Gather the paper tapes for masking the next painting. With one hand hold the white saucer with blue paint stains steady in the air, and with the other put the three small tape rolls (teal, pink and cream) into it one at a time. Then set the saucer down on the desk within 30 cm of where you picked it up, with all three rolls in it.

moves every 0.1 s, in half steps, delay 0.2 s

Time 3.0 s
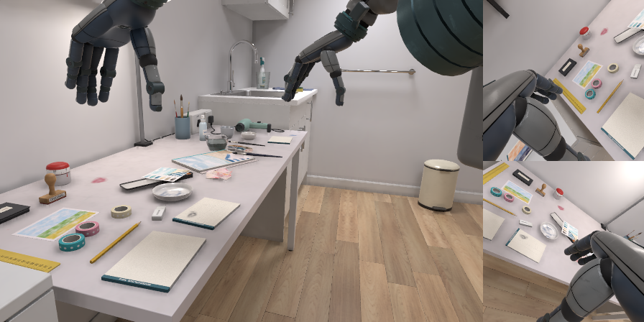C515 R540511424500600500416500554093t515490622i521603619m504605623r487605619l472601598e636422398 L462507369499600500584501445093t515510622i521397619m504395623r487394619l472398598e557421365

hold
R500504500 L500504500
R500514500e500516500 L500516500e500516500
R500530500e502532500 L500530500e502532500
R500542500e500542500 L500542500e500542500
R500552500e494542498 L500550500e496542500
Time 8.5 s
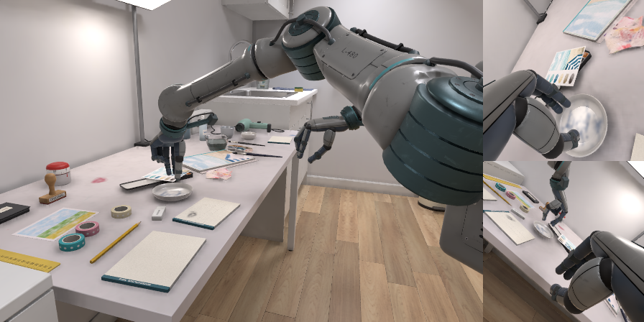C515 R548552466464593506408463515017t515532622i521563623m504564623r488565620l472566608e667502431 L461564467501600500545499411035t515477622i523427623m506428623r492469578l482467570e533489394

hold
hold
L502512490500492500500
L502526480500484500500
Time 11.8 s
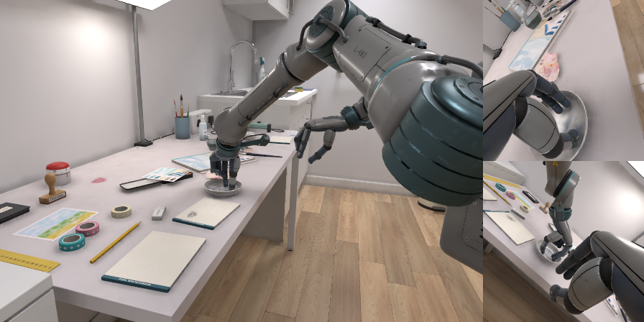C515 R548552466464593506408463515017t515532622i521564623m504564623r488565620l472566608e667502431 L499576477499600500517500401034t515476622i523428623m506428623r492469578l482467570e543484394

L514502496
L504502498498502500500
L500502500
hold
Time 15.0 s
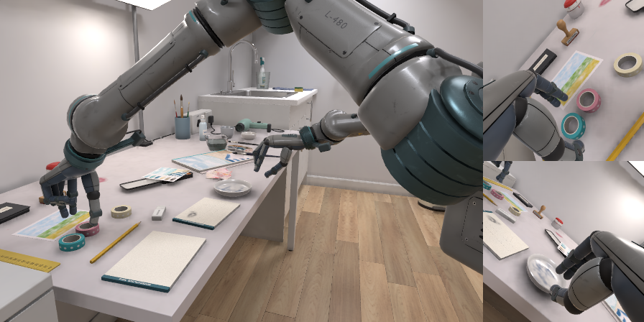C515 R519563470454589507413453514017t515532622i521564623m504564623r488565620l472566608e642517433 L424566402500600500584500446063t515491622i524413623m506414623r492469578l482467570e515471374

L498502498e496500498
hold
hold
R492514502
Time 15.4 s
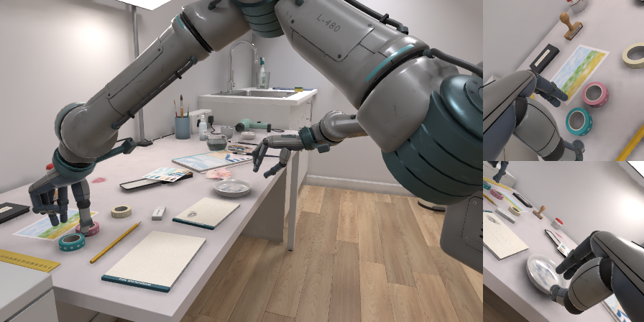C515 R519563470454588508413453514017t515532622i521564623m504564623r488565620l472566608e641518433 L422568399500600500584500446063t515491622i524413623m506414623r492469578l482467570e511472372

R482526504
R478536504
R478536504
R482534502
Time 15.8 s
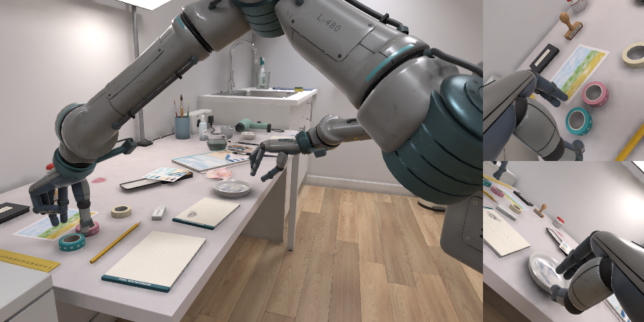C515 R517567470454588508413453514017t515532622i521564623m504564623r488565620l472566608e639520432 L422568399500600500584500446063t515491622i524413623m506414623r492469578l482467570e511472372

R486528502
R488526502
R488524502
R494514502
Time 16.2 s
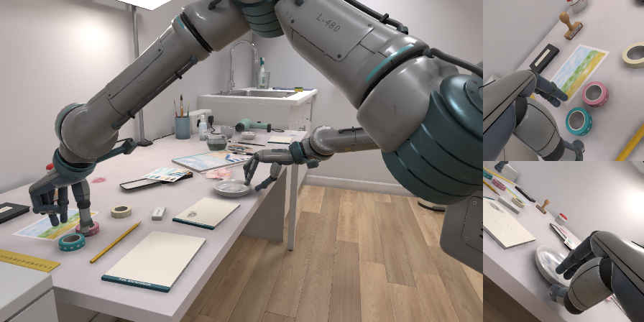C515 R513575471454588507413453514017t515532622i521564623m504564623r488565620l472566608e632528430 L422568400500600500584500446063t515491622i524413623m506414623r492469578l482467570e511472372

hold
R500506500t500496501
hold
Rt500502501i500495499m500495500r500494500l500496500
R500508500
R500512500m500495500r500494500l500496500
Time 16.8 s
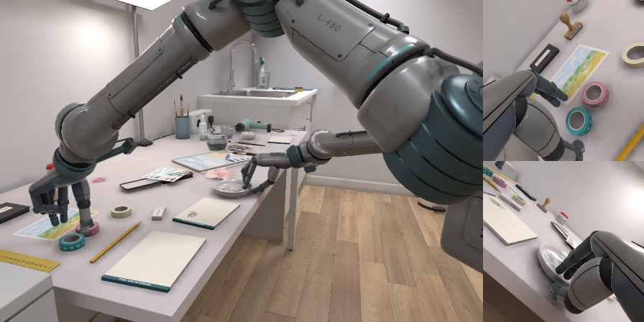C515 R512576471454588508413453514015t515534621i521564623m504564623r488565620l472566608e631529429 L422568399500600500584500446063t515491622i524413623m506414623r492469578l482467570e511472372

R500512500t500501501m500495500r500500499l500497500
R500512500t499498501m500495500l500497500
Rt499495501m500495500l500497500
Rt500499500i500502500m500498499r500499500l501496500
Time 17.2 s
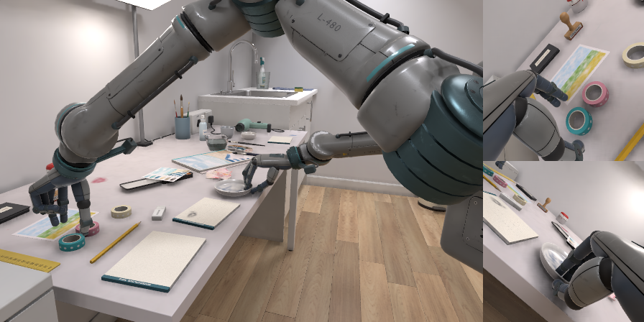C515 R512577471454588508413453514002t516541621i521559622m504557623r487561620l472561608e631530429 L422568399500600500584501446063t515491622i524413623m506414623r492469578l482467570e511472372

Rt501510496i500496499m500496497r500498500
Rt503520491i500491497m500493496r500497499
Rt503521490i500489497m501492496r500496499l500499500
Rm501491496
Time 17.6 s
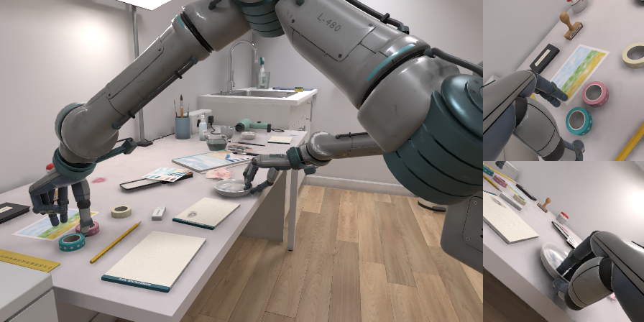C515 R512577471454588508413453514000t516543619i521558622m504557623r487561619l473557607e631530429 L422568399500600500584500446063t515491622i524413623m506414623r492469578l482467570e511472372

Ri499489497l500499500
Rt502520490i499487496m500489496r501496499l500498500
hold
hold
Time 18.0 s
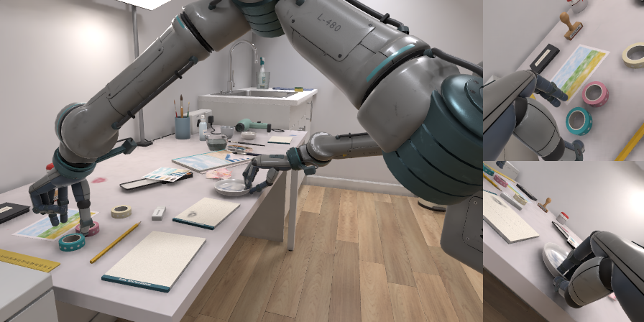C515 R512577471453588508413453514000t516544619i521558622m504556623r487560619l473556607e631530429 L422568399500600500584500446063t515491622i524413623m506414623r492469578l482467570e511472372

R502504502500500502500
R502500502500500506500
R502496500500500508500
R502490500500500510500
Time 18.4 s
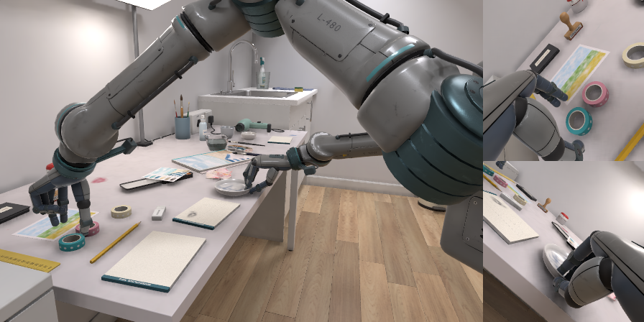C515 R512577471453588508413452514000t516543620i521557622m503555623r488558619l472555607e631531429 L422568399500600500584500446063t515491622i524413623m506414623r492469578l482467570e511472372

R502486500500500510500t502522488l500499500
R502482500502500510500
R502470500502500512500
R500458496502500512500
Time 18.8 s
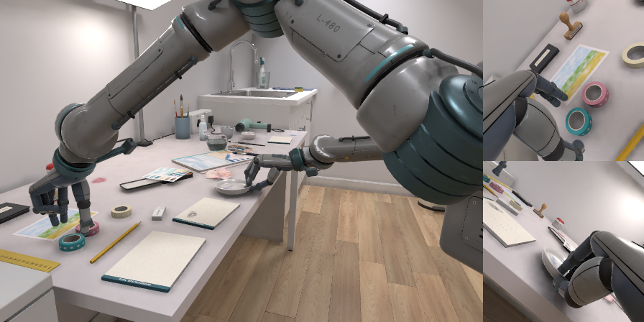C515 R512576471447584508417446514000t516543620i521557622m503554623r488558619l472554607e634534428 L422568400500600500584500446063t515491622i524413623m506414623r492469578l482467570e511472372

R490448482504494512500
R481450464504488512500
R473462448502482508500
R469474439502478506500e482518490
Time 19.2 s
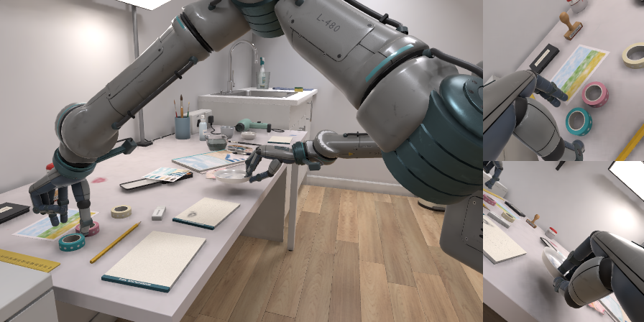C515 R511566468439579509422438510000t516543620i521557622m503554623r488558619l472554607e636534429 L422568400500600500584500446063t515491622i524413623m506414623r492469578l482467570e511472372

R465478435504478504500e474516490
R467482439504478504500
R469480443502480504500
R473484450502482502500
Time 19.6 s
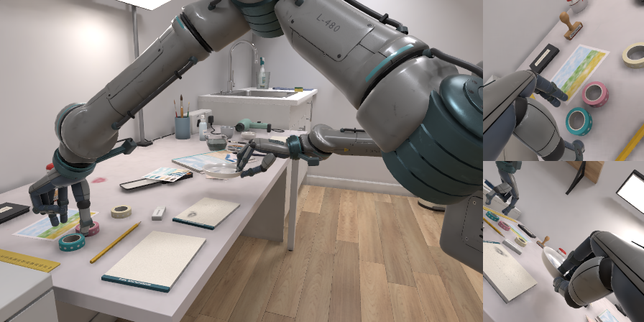C515 R505561457436576502423436498000t516543620i521557622m503554623r488558619l472554607e633537427 L422568400500600500584500446063t515491622i524413623m506414623r492469578l482467570e511472372

R479486460502486502500
R486492474500490502500t501521489m502490495
R492496486
hold
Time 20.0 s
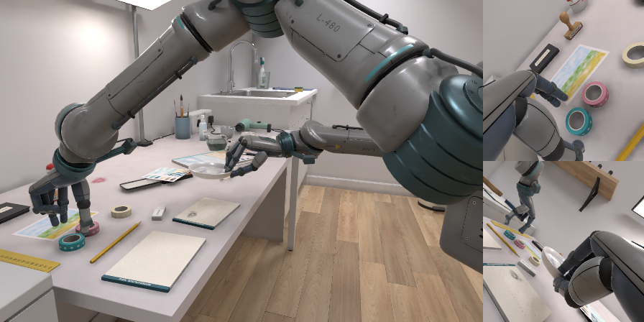C515 R498557446435575494426435487000t516543620i521557622m503554623r488558619l472554607e628537426 L422568400500600500584500446063t515491622i524413623m506414623r492469578l482467570e511472372

hold
Rm500491496 L496510502
L492522504
L492530506e484518500
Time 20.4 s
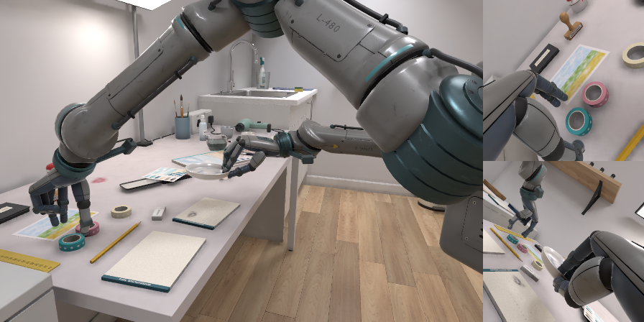C515 R497557444434575493426434486000t516543620i521557622m505554623r488558619l472554607e627537425 L422568400500600500584500446063t515491622i524413623m506414623r492469578l482467570e511473372

L494530506t500497500i500503500m500503500e482516498
L498530502e484514496
L500524500t500497500e486510494
L500514500500500500500t500498500i500499500m500502500r500500499l501500500e494506498
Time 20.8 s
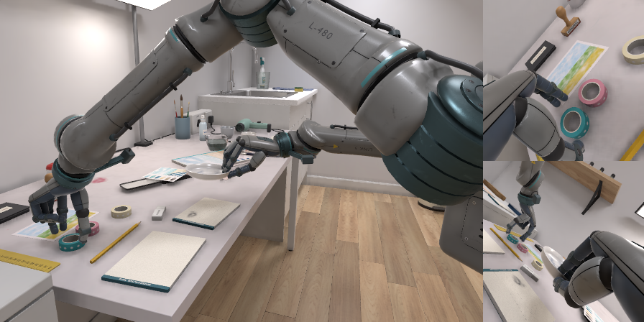C515 R497557444435575493426434486000t516543620i521557622m505554623r488558619l472554607e627537425 L420574401500600500584500446062t515491622i524414623m506414623r492469578l482467570e508476372

Lt500493500i500502500m500504500r500501497l501501498e498502500
Lt500500501i500499500m500501500r500500499l501500500
Lt500496500i500503500m500503500r500500498l501500499
Lt501492499i500505500m500505499r500501496l501501496
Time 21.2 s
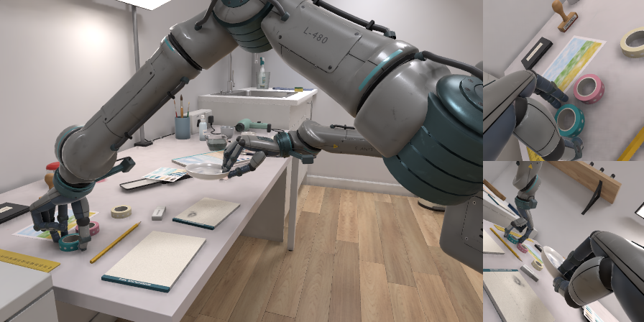C515 R497557444434575493426434486000t516543620i521557622m505554623r488558619l472554607e627537425 L420577401500600500585500447055t515487622i524416623m506418623r492469578l482468570e506477372

Lt501490498i500506500m500506499
Lt500491499i500505500m500505499r500501496l502501496
Lt500494499i500504500m500504500r500501496l502500496
Lm500505499r500501496l501500496
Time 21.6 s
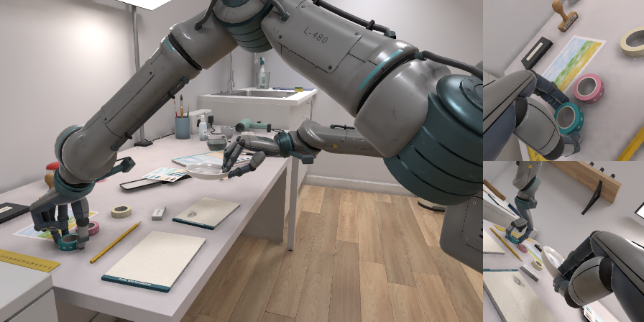C515 R497557444434575493426434486000t516543620i521557622m505554623r488558619l472554607e627537425 L420577401500600500585500447043t516479621i524421623m506423622r492470574l482469566e506477372

Lt500493498i499505499m500507499r500501496l501501496
Lt500490498i499507499m500509499r500501496l500501496
Lr500501496l500500497
Lr500501496
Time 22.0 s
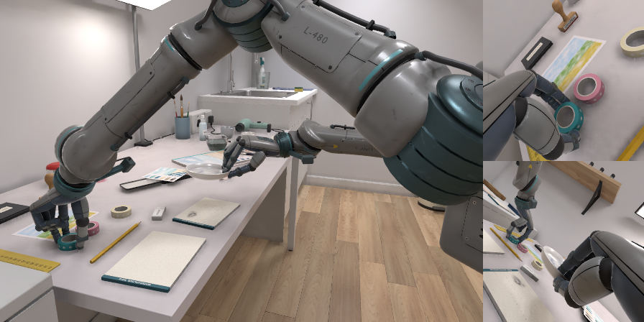C515 R497557444434575493426434486000t516543620i521557622m505554623r488558619l472554607e627537425 L420577401500600500585500447040t516478621i524423623m506424622r492471570l484469561e506477372

Lt501489498i500505500r500500496l500499498
hold
hold
L500484500
